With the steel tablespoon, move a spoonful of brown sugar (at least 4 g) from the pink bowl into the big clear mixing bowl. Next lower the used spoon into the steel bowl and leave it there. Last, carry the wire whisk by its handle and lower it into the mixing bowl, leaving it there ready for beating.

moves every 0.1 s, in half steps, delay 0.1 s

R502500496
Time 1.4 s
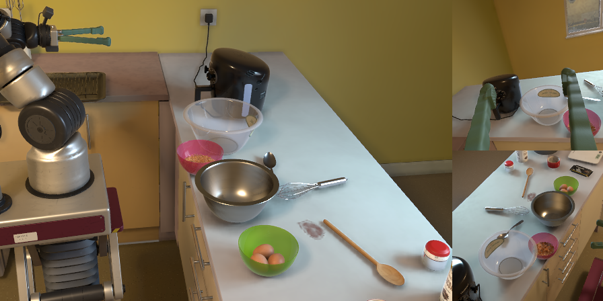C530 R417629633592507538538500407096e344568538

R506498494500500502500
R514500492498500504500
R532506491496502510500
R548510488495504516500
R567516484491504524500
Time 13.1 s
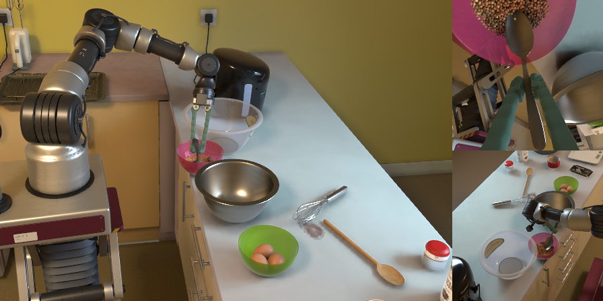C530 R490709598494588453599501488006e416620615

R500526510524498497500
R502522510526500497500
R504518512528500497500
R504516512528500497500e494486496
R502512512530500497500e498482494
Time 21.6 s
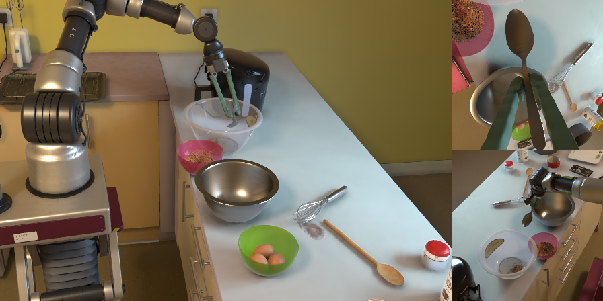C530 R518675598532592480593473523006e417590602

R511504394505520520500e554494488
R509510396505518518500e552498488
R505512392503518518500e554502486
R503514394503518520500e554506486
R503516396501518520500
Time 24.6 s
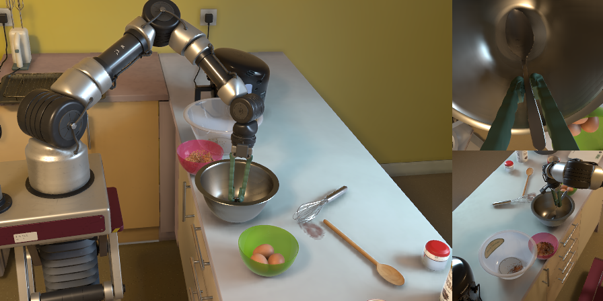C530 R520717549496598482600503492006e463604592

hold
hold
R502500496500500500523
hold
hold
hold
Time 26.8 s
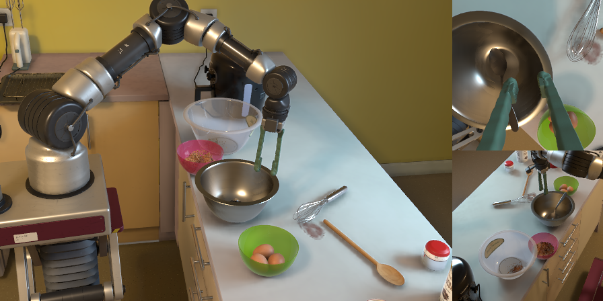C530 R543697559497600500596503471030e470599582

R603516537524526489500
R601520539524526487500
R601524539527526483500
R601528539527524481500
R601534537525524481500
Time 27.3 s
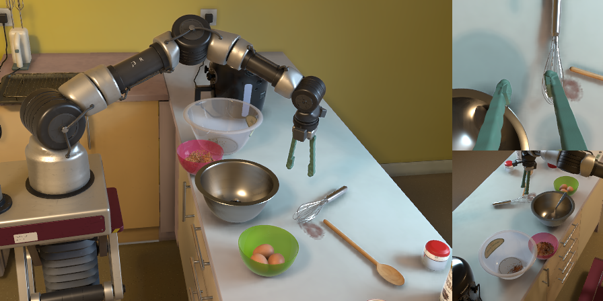C530 R570702569510597521586502449050e485609571

R601536537525522481500
R599540539523522479500
R591544537521520479500
R569550530515514484500
R549556524510510488500
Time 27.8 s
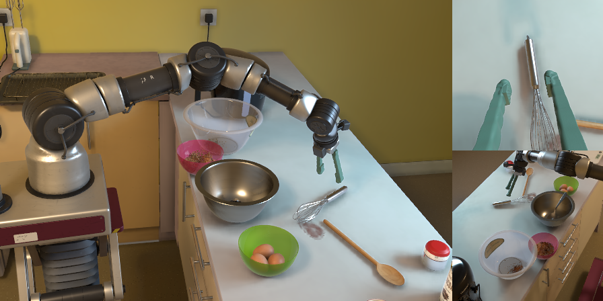C530 R596714580530588536575501434050e497628561

R529546517
R514530508
R506514502
hold
R502502498
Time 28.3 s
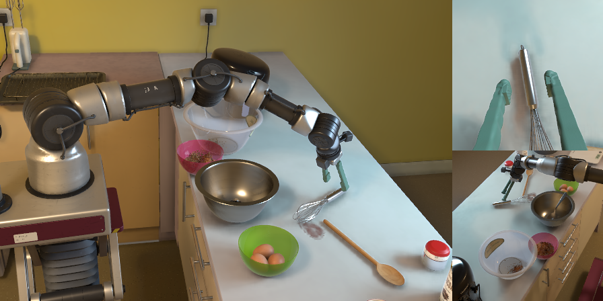C530 R600721583534587537573501432050e498634560

hold
hold
R500508500
R502516500
R504530502
R504538504
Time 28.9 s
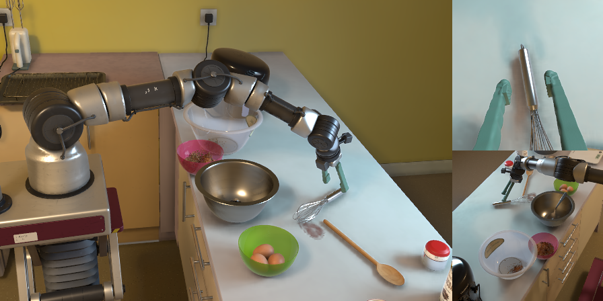C530 R600723583534587537573501432050e499636560

R502536504
R502528502
R502524500
R502522498
R502518498
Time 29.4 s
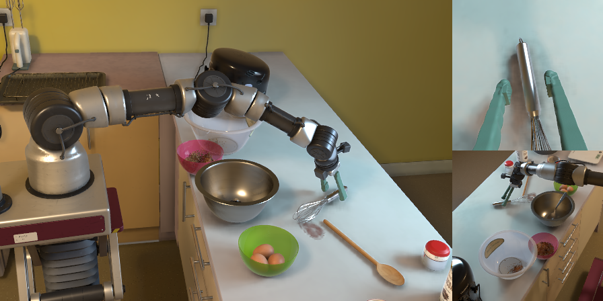C530 R600732584534587537573500432050e500642559

R500516498
hold
hold
hold
R502500498500500500460
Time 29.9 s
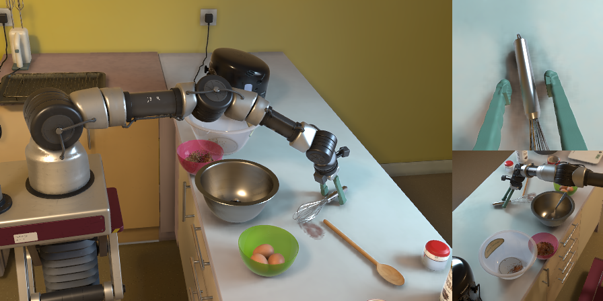C530 R600735584534586537573500432050e500645558

R502500498500500500460
R500500498500500500460
R500500498500500500467
hold
hold
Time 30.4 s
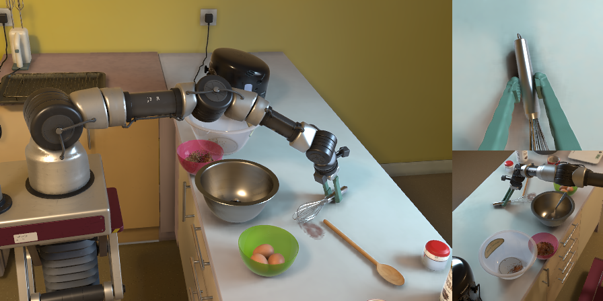C530 R600735584534586537573500432018e500645558

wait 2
R500488498
R500474500
R500452504
R498438510
R493430524500502500500
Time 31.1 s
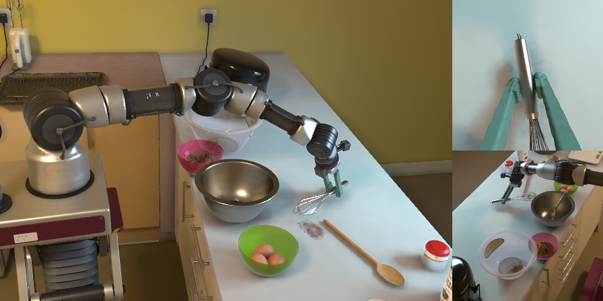C530 R600726586534586537573500432018e499638560

R489434538500504500500
R486436554500504500500
R482438567500506500500
R482438573500506500500
R480436575500506500500
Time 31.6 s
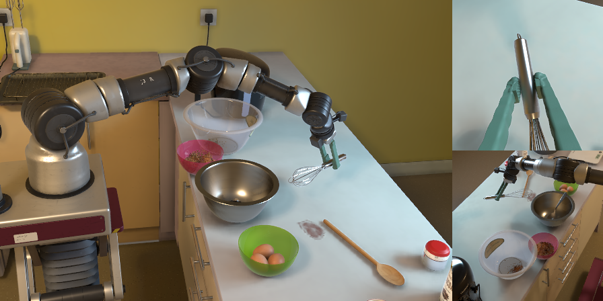C530 R597710600536586536570500429018e493629569

R476440575502506498500
R473440579504506496500
R467444577506508494500
R463446579508508490500
R456452575508508488500
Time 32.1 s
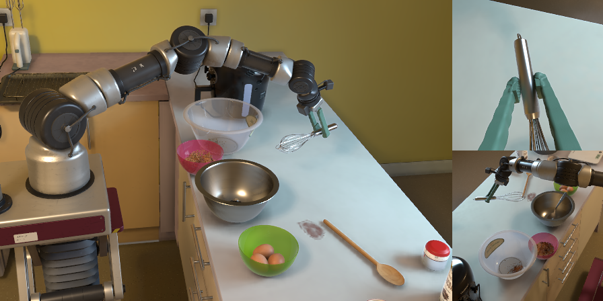C530 R590694621542583536566500425018e482620581

R452456572510508488500
R448462570512508486500e412480565
R442466570513508484500
R440470566513510482500
R436472564513510482500
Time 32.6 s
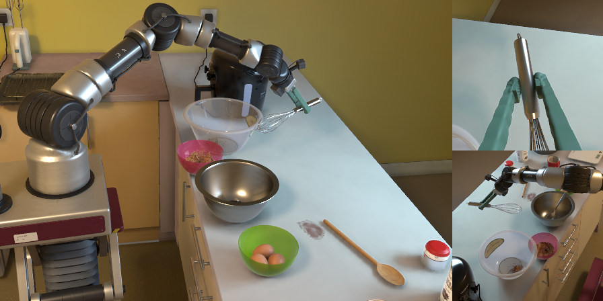C530 R576684642556572541560500420018e462609595

R432474560513510482500
R432476558513510482500e400506549
R430476558513508480500e394522553
R430478558511508480500e390540552
R428478558511510480500e386554550
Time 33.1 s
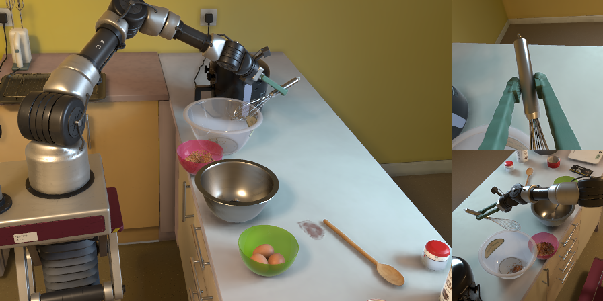C530 R557676659571556543552500415018e437604606

R426482558513510480500e389566544
R430490552511510480500
R441506544509508484500
R461530529506504488500
R477548515504502492500
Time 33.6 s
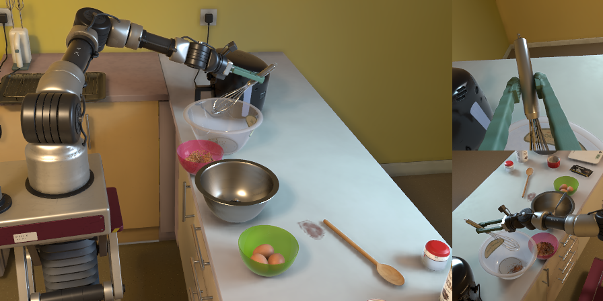C530 R539674674582540541545500411018e409620616

R490546506
R496534498
R500516494
hold
hold
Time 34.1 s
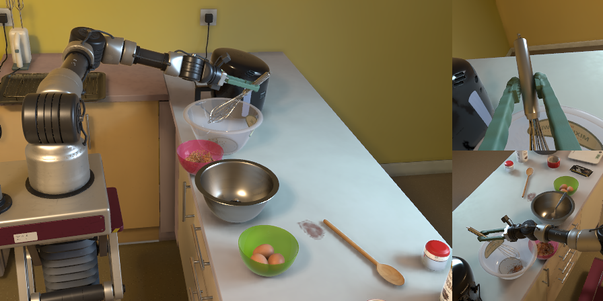C530 R537682676583537541545500410018e404634618

hold
hold
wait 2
R500502492
hold
hold
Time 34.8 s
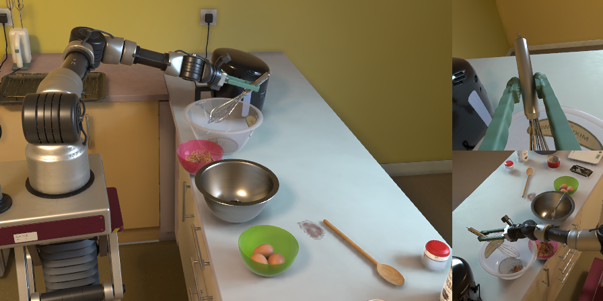C530 R537683675583537541545500411018e404634618

hold
R500508496
R498520494
R496540494
R494556492
R492556492
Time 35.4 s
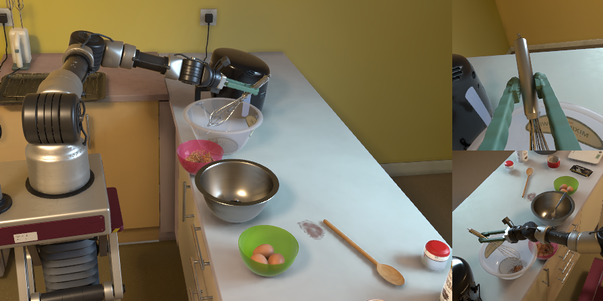C530 R537687675583537541545500411018e403639619

R494548492
R496536492
R496526494
R496520494
R496518494
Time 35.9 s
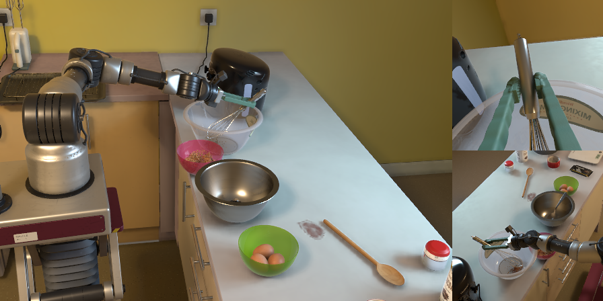C530 R535699675583537541545500411018e401651619

R498520492
R498520494
R496518494
R496514494
hold
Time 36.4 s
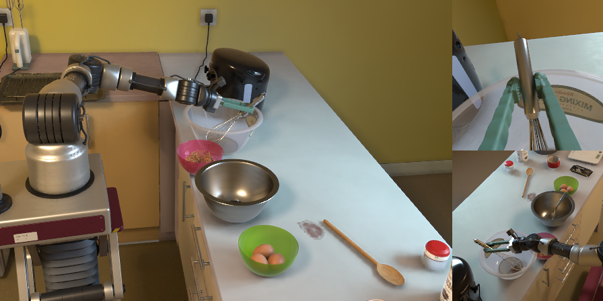C530 R534704674583537541545500411018e400656618

hold
hold
hold
hold
hold
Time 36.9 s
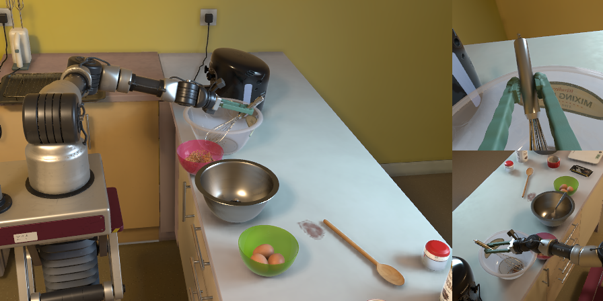C530 R534705674583537541545500411018e400656618

hold
hold
hold
hold
hold
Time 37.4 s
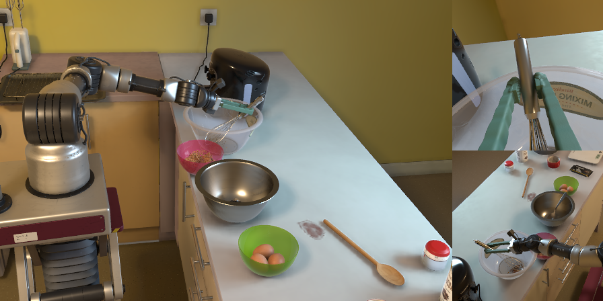C530 R534705674583537541545500411018e400656618

hold
hold
hold
hold
hold
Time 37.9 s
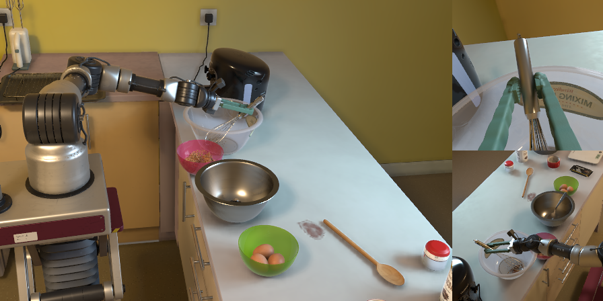C530 R534705674583537541545500411018e400656618

hold
R500500496500500500523
hold
hold
hold
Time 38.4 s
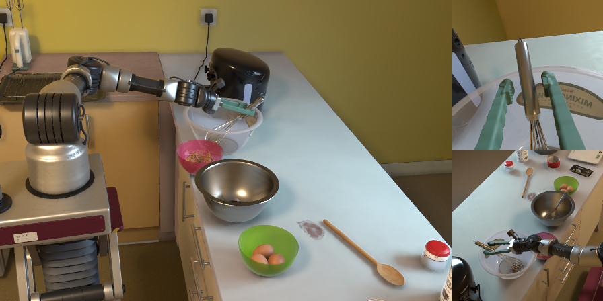C530 R534705674583537541545500411041e400656618

R500498494
R498490494
R496474492
R490458490
R486446490500500502538
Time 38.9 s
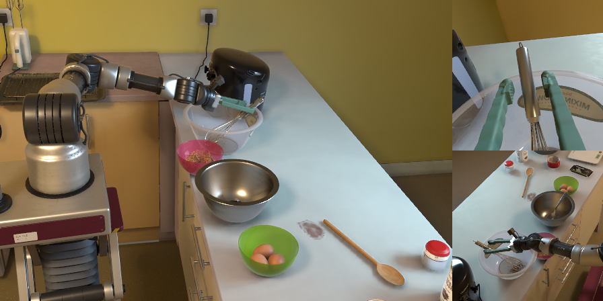C530 R533701673583537541545499411041e399654618

R482436487500500504500
R478432485498500508500
R475426481494500512500
R475428481492500514500
R479434483494500512500
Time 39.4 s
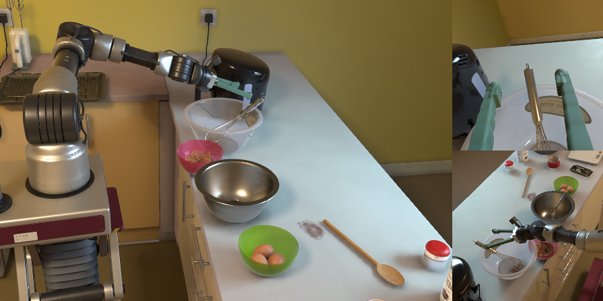C530 R526681670580544540545500411079e396623616

R482452485496502510500
R488472488496500508500
R494484492
hold
hold
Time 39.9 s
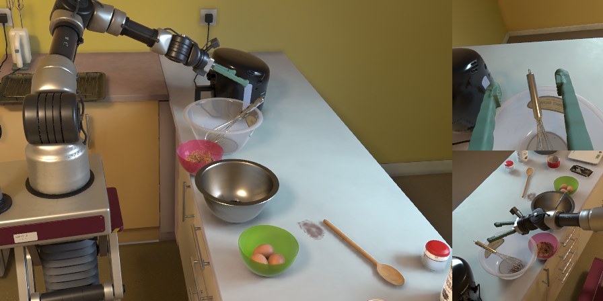C530 R523673668578549539545500411079e398605611

R500502496
hold
hold
hold
hold
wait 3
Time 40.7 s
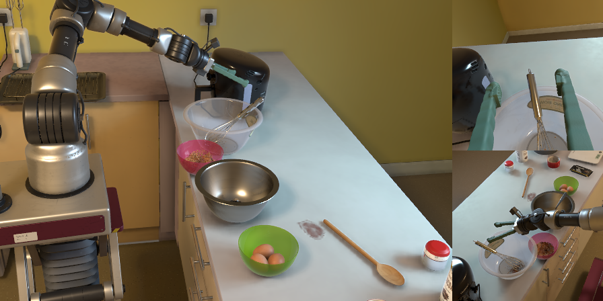C530 R523673669578549539545500411079e398605610

hold
hold
hold
hold
hold
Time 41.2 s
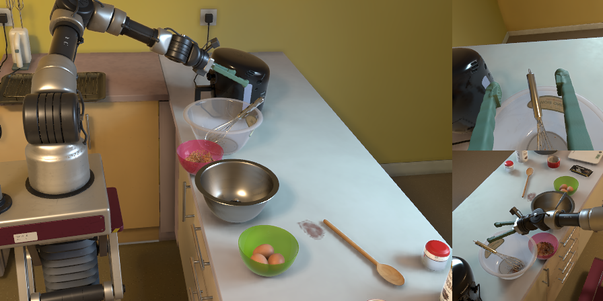C530 R523673669578549539545500411079e398605610

hold
hold
hold
hold
hold
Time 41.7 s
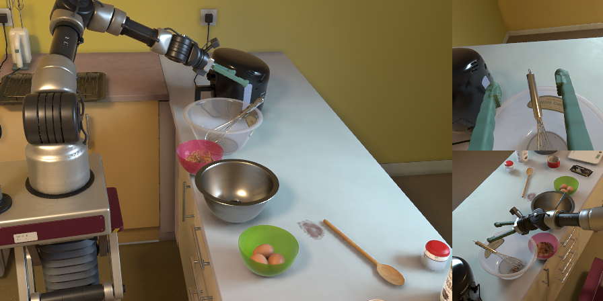C530 R523673669578549539545500411079e398605610

done
